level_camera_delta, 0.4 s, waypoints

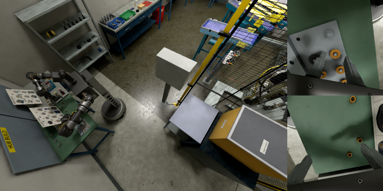R -1383 1269 554, 0 100 0, -65 0 -76, 110. L -992 1339 249, 0 100 0, 94 0 33, 40. Base. Camera 2245, -8 90 43, 100 9 0

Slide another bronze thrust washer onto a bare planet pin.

R500500500 L500521500500500500500 B500500499
